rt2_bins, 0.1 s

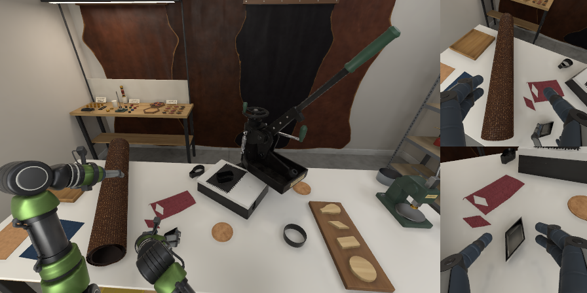R 572 181 964, 72 -17 -67, -22 -97 0, 71, tips 0 -45 145, 12 44 146, -12 44 147. L 623 366 1208, 70 18 -69, 26 -97 0, 100, tips 0 59 145, 12 -58 146, -12 -58 146. Base. Camera 124 -2 1626, 85 -5 -52, -6 -100 0

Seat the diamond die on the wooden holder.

0 128 127 128 128 128 128 110 128 128 128 128 128 128 128 128 128 128 128 128 128 128 128 52 128 128 128 128 128 128 128 128 128 128 128 128
